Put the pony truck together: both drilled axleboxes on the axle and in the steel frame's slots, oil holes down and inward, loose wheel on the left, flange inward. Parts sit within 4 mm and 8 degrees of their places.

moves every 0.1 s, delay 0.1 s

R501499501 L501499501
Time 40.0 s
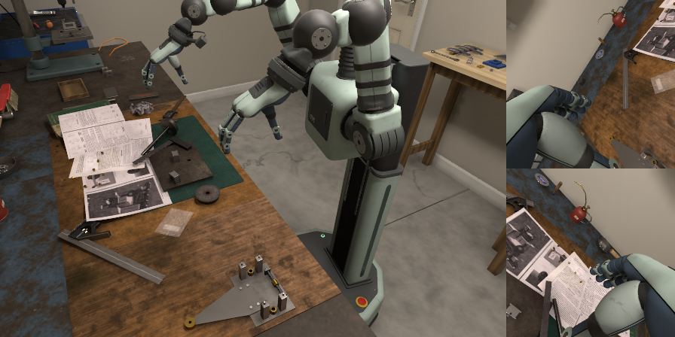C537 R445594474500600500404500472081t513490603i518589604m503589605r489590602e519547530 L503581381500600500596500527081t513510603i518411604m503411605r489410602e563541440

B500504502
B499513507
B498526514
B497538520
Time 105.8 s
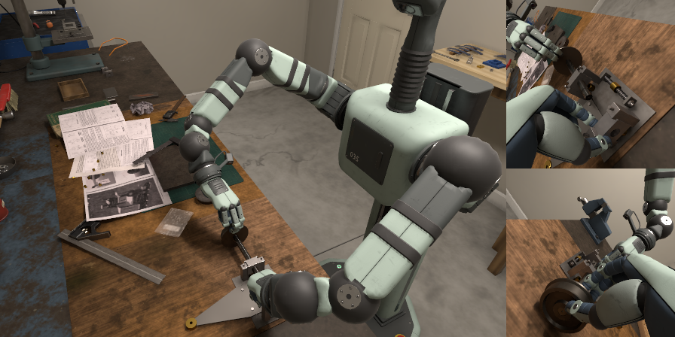C537 R492644388513596474556471423011t519526605i519551603m505549601r492534555e505574466 L512650342500600500544500410005t513474604i513450605m505463556r491465549e575569344

R505501492500500500500t499525490i499489495
R506501492t499526490
R506500494500501500500
R505501494500501500500
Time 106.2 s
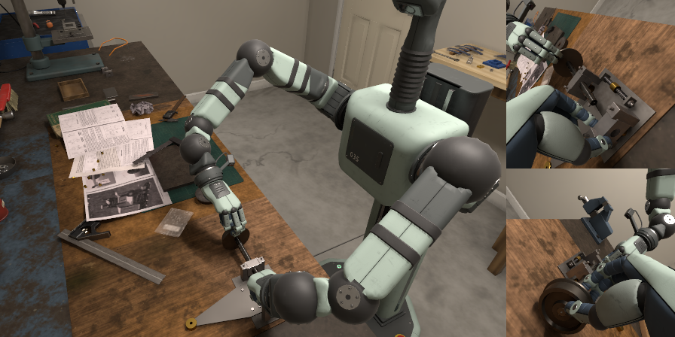C537 R494644385513596475557473422011t519526605i520550603m505549601r492534555e506574464 L512650342500600500544500410005t513474604i513450605m505463554r491464547e575569344

R505501494
R505501494 L501499500
R505501493 L501497501
R505501493 L501496501
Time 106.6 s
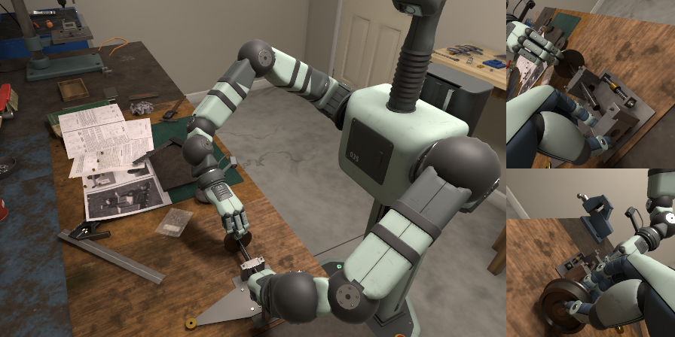C537 R495644383512596476556473422011t519526605i520550603m505548601r492534555e507574463 L512650342500600500544500410005t513474604i513450605m505463554r491464547e575569344

R505501493 L501495501
R504501495
hold
R503501498
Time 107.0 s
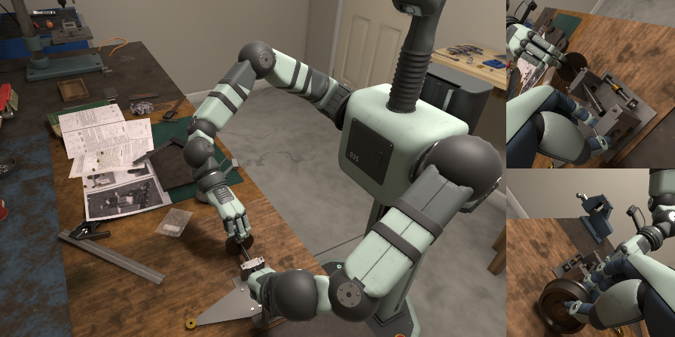C537 R496644381512596476556473422011t519526605i520550603m505548601r492534555e507574461 L512648342500600500544500410005t513474604i513450605m505463554r491464547e575569344

hold
hold
R503501496498499500500
R504501494
R505501492498499499500
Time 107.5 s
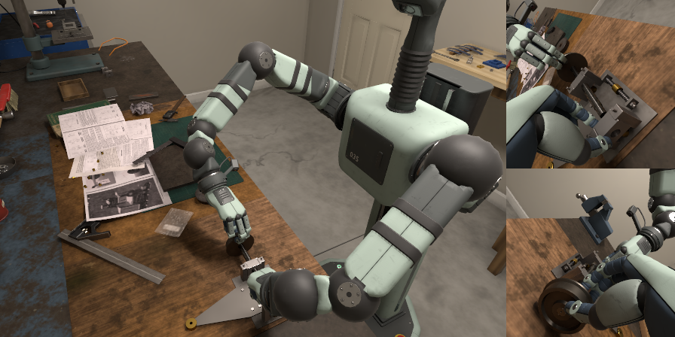C537 R496644380512596476557473422011t519526605i520550603m505548601r492534555e507574461 L512648342500600500544500410005t513474604i513450605m505463554r491464547e575569344

R505501492 L501498500
R504501493
R504500493 L501499501
R505500494
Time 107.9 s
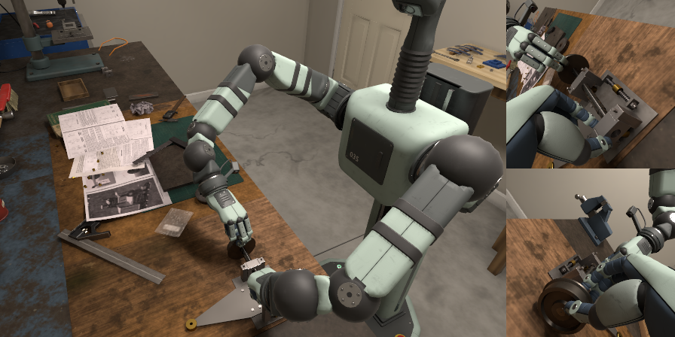C537 R497644378513596475557472423011t519525605i520550603m505548601r492534555e507576459 L512648342500600500544500410005t513475604i513451605m505463554r491464547e575569344

R505501494
Li505525487m500499499r500499499
hold
L500499502500500500500
hold
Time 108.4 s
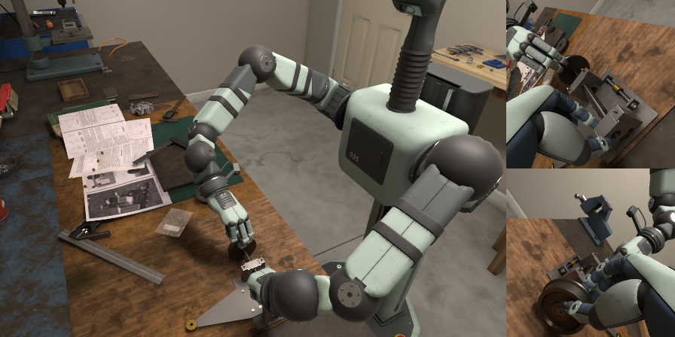C537 R497644377513596475557473423011t519525605i520550603m505548601r492534555e507576459 L512648342500600500544499410006t513475605i513452605m505462553r491463546e575569344

hold
L501500502
L501501502
hold
L501502502
hold
L501502502
R504501497498500499500
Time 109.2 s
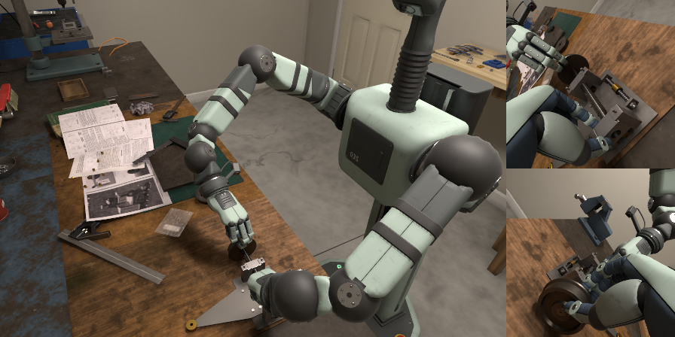C537 R497644377513596475557473423011t519525605i520550603m505548601r492534555e507576459 L512649342500600499544499410006t513475605i513452605m505462553r491463546e575569344

R504501496497500499500 L501500501
R504501496497500499500 L501499501
R504501496497500499500
hold
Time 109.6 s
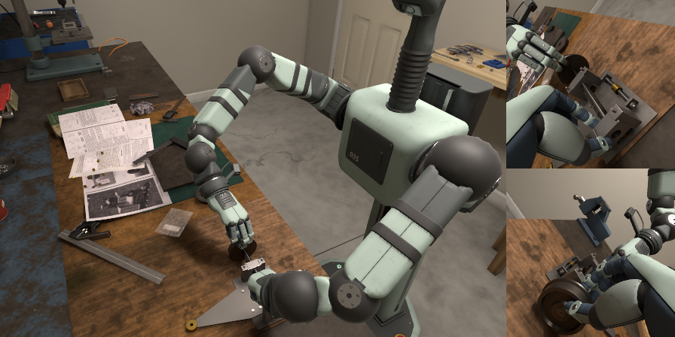C537 R497644376514595473557471423011t520525605i520550603m505548601r492534555e506576459 L512649342500600500544499410006t513475605i513452605m505462553r491463546e575569344

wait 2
L501498501
L502497501
hold
L501497502
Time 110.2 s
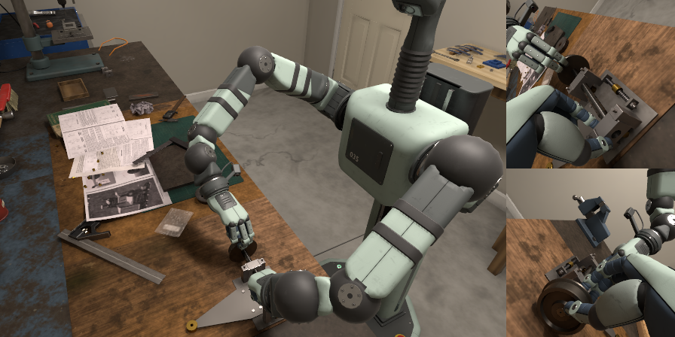C537 R497644376514595473557470423011t519525605i520550603m505548601r492534555e506576459 L512649341500600500544500410006t513475605i513452605m505462553r491463546e575568344

R504501497 L501497502
R504500496 L501497502t504471487i505524488
R504500496 L501497502
hold
